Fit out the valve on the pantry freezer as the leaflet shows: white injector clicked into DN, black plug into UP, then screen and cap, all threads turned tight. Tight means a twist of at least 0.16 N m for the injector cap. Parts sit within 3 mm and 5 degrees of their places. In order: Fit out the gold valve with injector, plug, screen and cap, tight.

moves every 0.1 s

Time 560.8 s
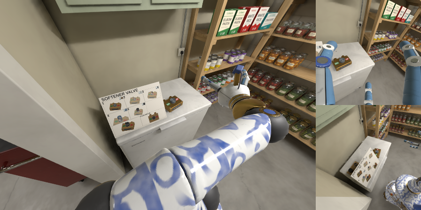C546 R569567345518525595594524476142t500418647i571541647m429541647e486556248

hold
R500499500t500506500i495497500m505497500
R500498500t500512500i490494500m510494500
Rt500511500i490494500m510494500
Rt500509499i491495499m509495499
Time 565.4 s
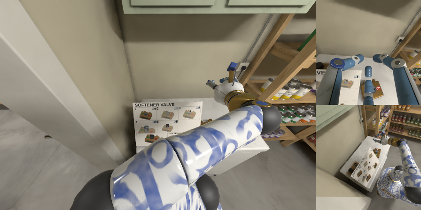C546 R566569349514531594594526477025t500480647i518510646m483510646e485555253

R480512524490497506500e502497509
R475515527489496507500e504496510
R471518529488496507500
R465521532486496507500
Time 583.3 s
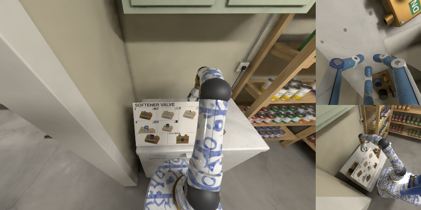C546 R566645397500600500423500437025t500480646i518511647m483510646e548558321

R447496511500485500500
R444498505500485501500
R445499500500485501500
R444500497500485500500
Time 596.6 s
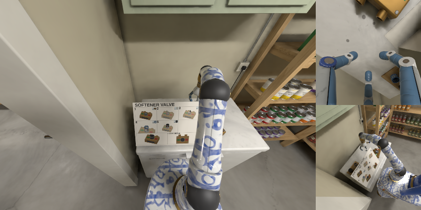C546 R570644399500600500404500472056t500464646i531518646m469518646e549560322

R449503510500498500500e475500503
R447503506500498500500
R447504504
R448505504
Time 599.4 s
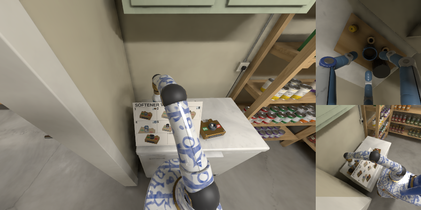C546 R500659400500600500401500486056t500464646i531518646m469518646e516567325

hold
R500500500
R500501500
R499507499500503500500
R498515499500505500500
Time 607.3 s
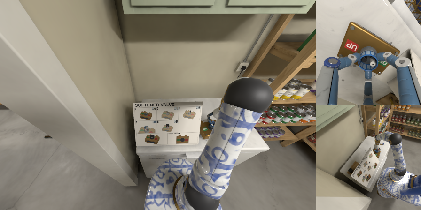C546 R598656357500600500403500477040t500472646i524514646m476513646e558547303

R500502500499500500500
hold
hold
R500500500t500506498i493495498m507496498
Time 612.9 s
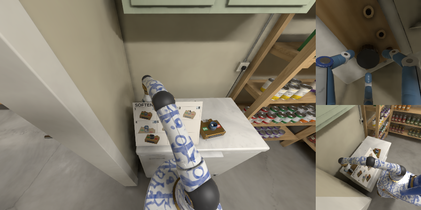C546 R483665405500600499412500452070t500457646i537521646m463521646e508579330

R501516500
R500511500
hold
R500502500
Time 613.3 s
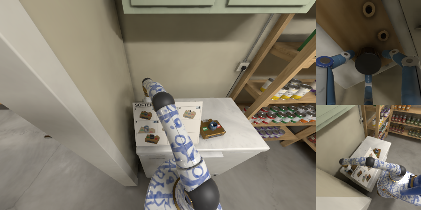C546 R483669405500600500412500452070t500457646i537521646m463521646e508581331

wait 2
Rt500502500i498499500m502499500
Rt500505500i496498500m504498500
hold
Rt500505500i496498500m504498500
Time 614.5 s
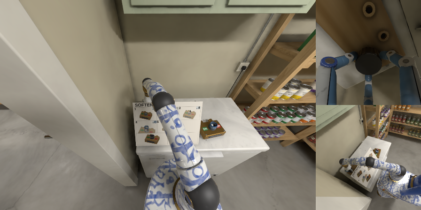C546 R483669405500600500412500452056t500465647i531518647m469518647e508581331

R500498500t500511496i485492495m515492495
R500492500
R500485500i487493496
R501477500
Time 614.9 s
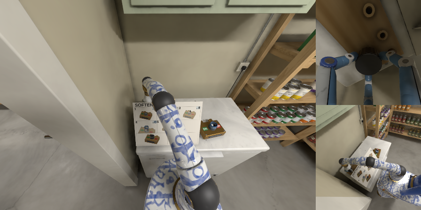C546 R483667405500600500412500452053t500466646i530517646m470518646e508580331

R505472500
R520477500500499500500
R537486500
R546494501500498500500
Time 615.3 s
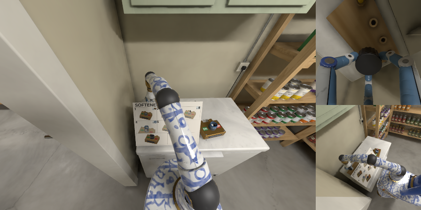C546 R488658405500600500413500451053t500467646i530518646m470518646e513574329

R549497501e519488499
R549499501500498500500e517490499
R549500501e520492501
R548500501499498500500
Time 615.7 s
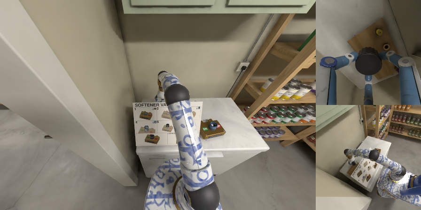C546 R512657406500600500414500449053t500467646i530518646m470518646e521569328

R548500500
R548499500500498499500
R549499499
R549500498500498500500
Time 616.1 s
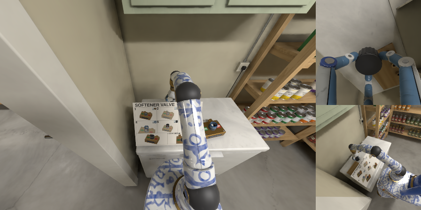C546 R533657406500600500415500447053t500467646i530518646m470518646e531567329

R549500497500498500500
R549500496500498500500
R548499494500498500500
R547499491500498500500e519497497
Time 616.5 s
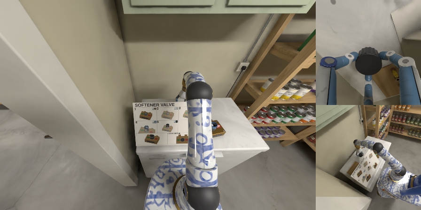C546 R553657405500600500417500444053t500467646i530518646m470518646e541567329

R547498488500498499500e518496495
R545495484500498499500e518493492
R543491480500498500500e518490489
R540486476500498500500e516486485
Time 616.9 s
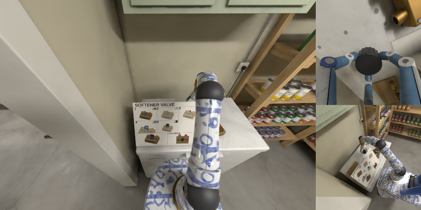C546 R573655398500600500419500441053t500467646i530518646m470518646e549564326

R536483472500498500500e514484482
R532483468500498500500e511482479
R529483465499498500500e509481477
R525486461499498500500e506480475
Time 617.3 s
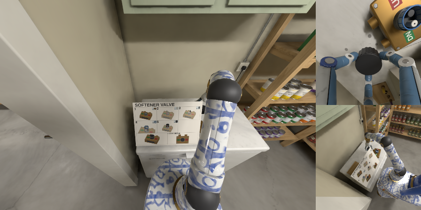C546 R587648385500600500421500439053t500467646i530518646m470518646e554556316

R521490458500498500500e504481473
R517494455500498500500e502481472
R514496455499498500500
R510499461
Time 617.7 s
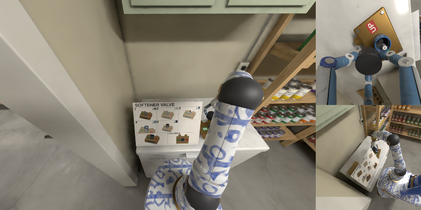C546 R596645367500600501423501437053t500467646i530518646m470518646e555548304

R507501469499499500500
R505504480
R502507490
R501505497
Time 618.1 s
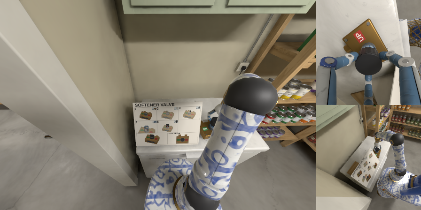C546 R598647357500600500423501436053t500467646i530518646m470518646e555545299

hold
hold
R500500500
hold
R500502499
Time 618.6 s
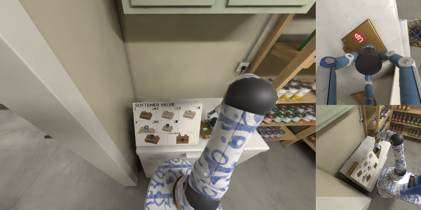C546 R598647357500600500423500436053t500467646i530518646m470518646e556545300

R500504499501500501500
R501505499
R501504500501500500500
R500504500
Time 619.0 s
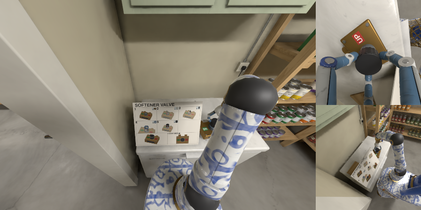C546 R598649357500600501423500436053t500467646i530518646m470518646e556545300

R500504499501500500500
R500505499502500500500
R500505499
R500504499502500501500t500509498i486493496
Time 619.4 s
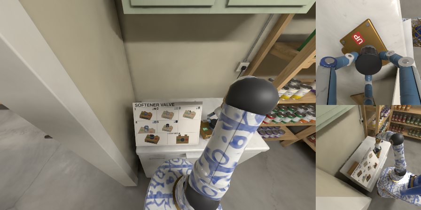C546 R598651357500600503423502436053t500467646i530518646m470518646e557545300

R500504499
R501503499501500500500
R500503500501500500500e505500497
hold
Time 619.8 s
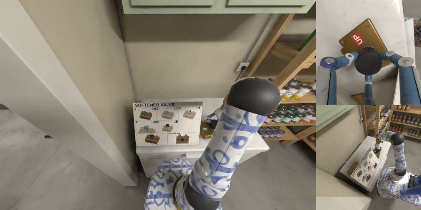C546 R598653356499600504423502436053t500466646i530517646m470518646e558545299

R500500501
R499500502
R499500503498500499500
R500501502496500499500
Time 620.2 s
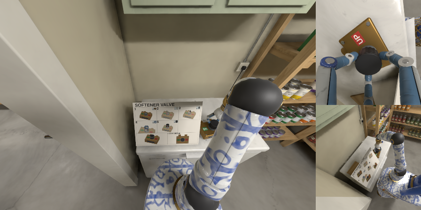C546 R598653357499600504423502436053t500466646i530517646m470517646e558546300

R500502502494500499500
R500503501495500499500
R500504500
hold
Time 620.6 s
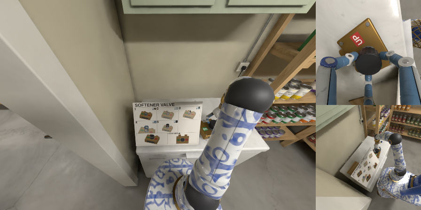C546 R598655357501600498423499436053t500467646i530518646m470518646e558547303

hold
R500500500500522500500t500511497i483491494m517490494
R500500500500544499500t500517495i476487490m523486490
R500501500499553499500t500518494i475487489m524485489
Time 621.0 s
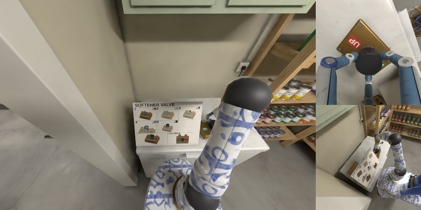C546 R598655357500600498407500463053t500467646i530518646m470518646e557547303

R500501500499553500500
R500500500500554500500i475487489
R499500500500554500500e490502507
R499501500499554500500
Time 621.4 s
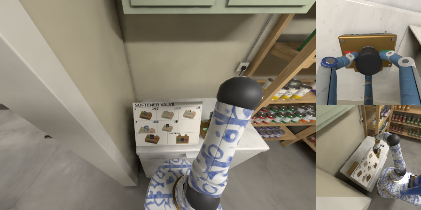C546 R598655357499600499408499540052t500467646i530518646m470518646e554548306

R499500501499553500500
R499500501500554500500
R499501501500554500500
R499501501499553500500
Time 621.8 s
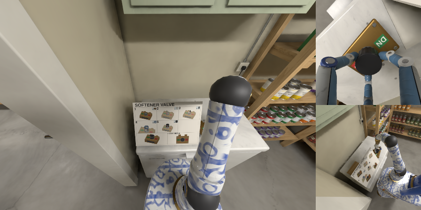C545 R598655357498600500465499594052t500467646i530517646m470517646e550549309

R499501501499553500500e487504509
R499501501500554500500
R499501501500554500500m524488490
R499501501500554500500
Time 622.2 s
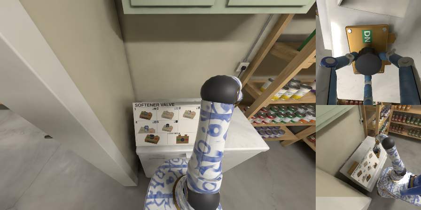C545 R598655357498600502542499591052t500467646i529517646m470517646e545551312

R499501502500554500500e485507510
R499501502500554500500
R499501502499554500500
R499501502499553500500
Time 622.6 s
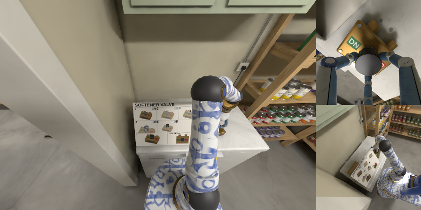C545 R598655357500600502594499534052t500467646i529518646m469517646e539553316

R499501502499554500500
R499501501500554499500e482513514
R499501501500554499500
R499501501499554500500
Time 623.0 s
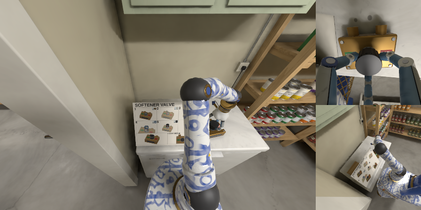C546 R598655357502600502590499456052t500468646i529518646m469518646e532558321

R500501502499554500500
R499501501499554500500m526487490e486520516
R499501501499554500500
R499501501499554500500
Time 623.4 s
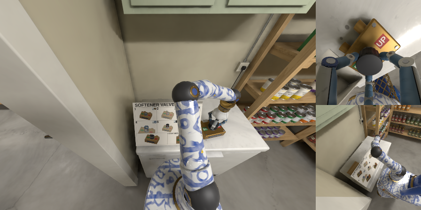C546 R598655357503600500532499405052t500468646i530519646m470519646e526566327

R499501501499554500500
R499501501499553500500e492521513
R499501501499554500500
R499501500499554500500t500516494m523484489
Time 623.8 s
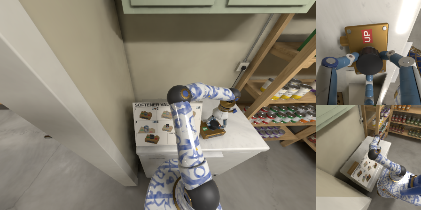C546 R598655357502600498454500411052t500468646i531518646m472520646e523574332

R499501500499550501500
R499501500499531501500e499512507
R498501501500511501500i472488489m522485490
hold
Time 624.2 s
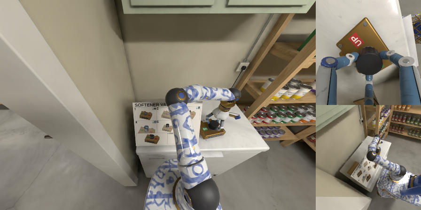C546 R598655357501600498418500442052t500468646i531517646m472518646e522579335

hold
R499501500t500509497i486494496m512492496
R499501500500497501500t500501500i500500501m501500500
R500501499501495501500t500499500i501500500m499501500
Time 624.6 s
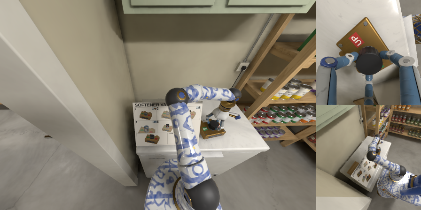C546 R599655357501600498419500441055t500466646i533518647m471519646e522578335

R500501499502490501500t500499500i501501500m499501500
R500501499502473501500t500498500i501501500m499501500
R500500499501455501500t500498500i502501500m498501500e506486493
R500500499500445500500t500493500i505503500m494503500
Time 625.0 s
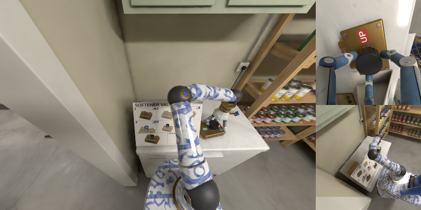C546 R599655357500600500456500410059t500464646i534519647m469520646e524574333

R500500500501444500500t500493500i504503500m494502500
R500499500501445500500t500495500i502502500
R500499500501444500500m498500500e509483489
R500499500501444500500
